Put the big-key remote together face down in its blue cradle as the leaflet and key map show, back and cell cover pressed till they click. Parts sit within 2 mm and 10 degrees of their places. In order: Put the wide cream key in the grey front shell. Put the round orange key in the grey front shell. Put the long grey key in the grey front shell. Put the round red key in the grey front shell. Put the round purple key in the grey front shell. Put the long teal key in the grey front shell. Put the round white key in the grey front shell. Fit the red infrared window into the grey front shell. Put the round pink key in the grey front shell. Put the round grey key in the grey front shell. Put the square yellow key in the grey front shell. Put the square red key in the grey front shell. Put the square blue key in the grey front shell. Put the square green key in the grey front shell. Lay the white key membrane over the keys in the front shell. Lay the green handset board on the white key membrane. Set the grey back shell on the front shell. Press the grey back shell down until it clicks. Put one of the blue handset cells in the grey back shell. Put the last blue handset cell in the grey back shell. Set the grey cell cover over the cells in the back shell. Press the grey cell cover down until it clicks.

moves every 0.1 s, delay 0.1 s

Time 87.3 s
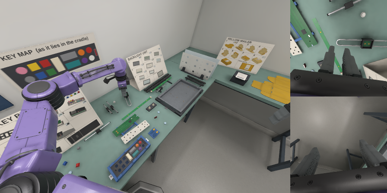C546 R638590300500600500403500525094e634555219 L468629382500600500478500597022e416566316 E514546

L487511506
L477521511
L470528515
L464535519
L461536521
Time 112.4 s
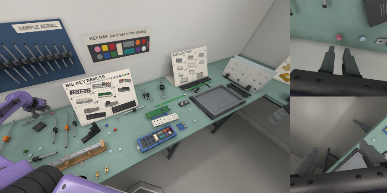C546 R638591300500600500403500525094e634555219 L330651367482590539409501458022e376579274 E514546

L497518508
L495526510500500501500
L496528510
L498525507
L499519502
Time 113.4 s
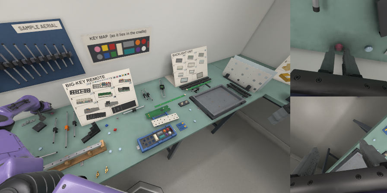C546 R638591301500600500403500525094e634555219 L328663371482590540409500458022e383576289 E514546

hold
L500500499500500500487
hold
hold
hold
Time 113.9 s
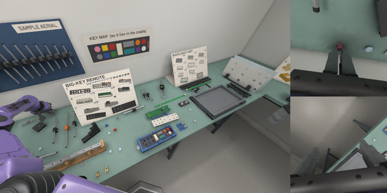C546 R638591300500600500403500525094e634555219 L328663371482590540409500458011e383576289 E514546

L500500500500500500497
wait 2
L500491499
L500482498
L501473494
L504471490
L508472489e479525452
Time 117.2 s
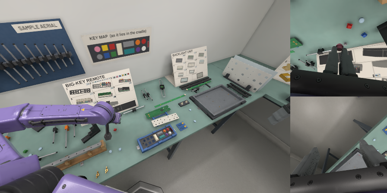C546 R638591300500600500403500525094e634555219 L465637333502591541401498510010e383567288 E514546

L575528469501513498500e573483564
L571528468501513497500e574495554
L565527468501513498500e572504544
L555523472500511498500e561509532
L543518477500509498500
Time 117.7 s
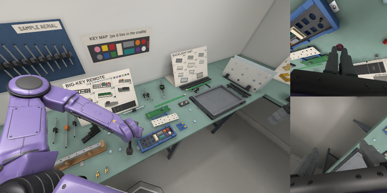C546 R638591300500600500403500525094e634555219 L493648322510590542404498527010e412559313 E514546

L530512483500506498500
L517507489499504499500
L507504494499502499500
hold
L500501499
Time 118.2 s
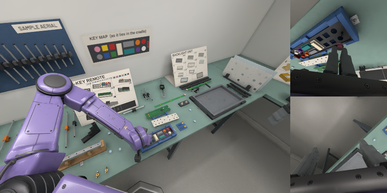C546 R638591300500600500403500525094e634555219 L503652317515590541406500533010e426561319 E514546

hold
L500500500499500500500
L500502500496500502500
L500504500492500503500
L500507500487500505500
L499509500485500505500
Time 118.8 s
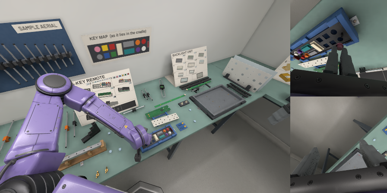C546 R638591300500600500403500525094e634555219 L503653317513592538406500534010e426561319 E514546

L500509500486500504500
L500509499490500503500
L500507499494500502500
L500506500
L500504502
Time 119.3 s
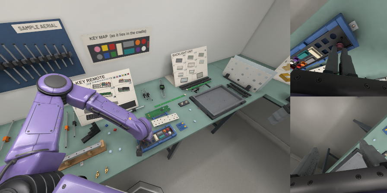C546 R638591300500600500403500525094e634555219 L503656316508597522406500533010e427562319 E514546

L501503503501500500500
L500502503507500498500e498504501
L500502500513500495500
L499501497516500494500
L499501496516500494500
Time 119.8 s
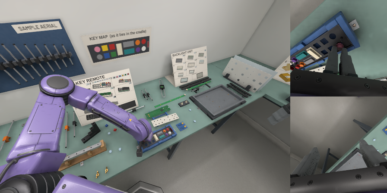C546 R638591300500600500403500525094e634555219 L503658317509596527406500534010e427564320 E514546

L499500497511500496500
hold
hold
L500500500
hold
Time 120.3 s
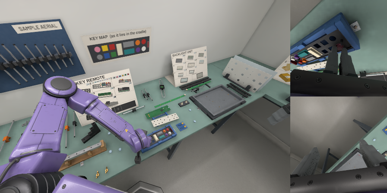C546 R638591300500600500403500525094e634555219 L503658316515590540406500534010e428565320 E514546

hold
L500500500500500500505
hold
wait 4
L500494500
L500487500
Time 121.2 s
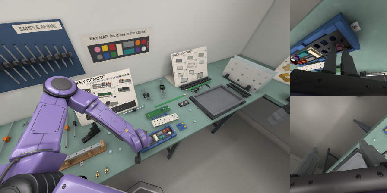C546 R638591300500600500403500525094e634555219 L503658316514590540406500533015e428565320 E514546

L500478500
L498474501500501500500
L488477510498509501500e467488487
L476483521495518503506
L466488530492529505500e437490469
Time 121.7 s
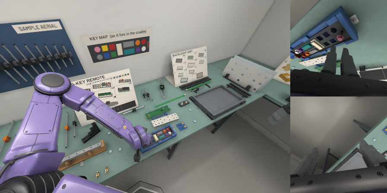C546 R638591300499600500403500525094e634555219 L502651317515591540407500536015e424560318 E514546

L461490533491536506500e440490465
L460490534491542507500e450495466
L461490533491546509500e462502473
L460494533492548511500e475507482
L460501533493550512500e487508492
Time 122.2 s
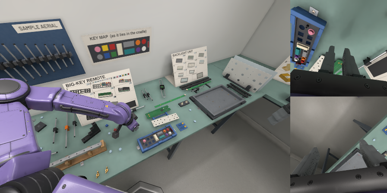C546 R638591300500600500403500525094e634555219 L487646330522596519435500576021e401557305 E514546

L457509534495550513500e497509500
L455514536497550514500e503509505
L455516537499546513500
L456516537501542512500
L462515532501533510500
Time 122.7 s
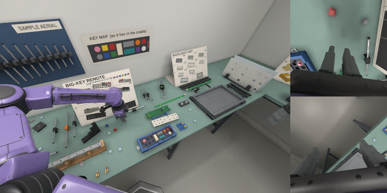C546 R638591300500600500403500525094e634555219 L469649345510600500500500600021e398561304 E514546

L469512527502524507500
L480507518501514505500
hold
L497501503
hold
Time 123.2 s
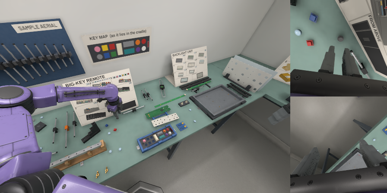C546 R638591300500600500403500525094e634555219 L457653356500600499533501594021e400563306 E514546

L500500500501500500500
hold
hold
hold
L497509501
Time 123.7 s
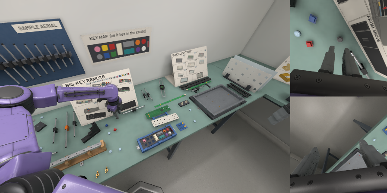C546 R638591300500600500403500525094e634555219 L457653356500600500533500594021e399563306 E514546

L494518503
L493527503e502513504
L494529503
L496524502
L498517501
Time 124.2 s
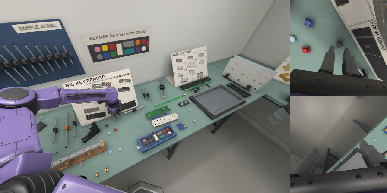C546 R638591300500600500403500525094e634555219 L455660357499600500533500594021e400566307 E514546

hold
L501504499
hold
hold
hold
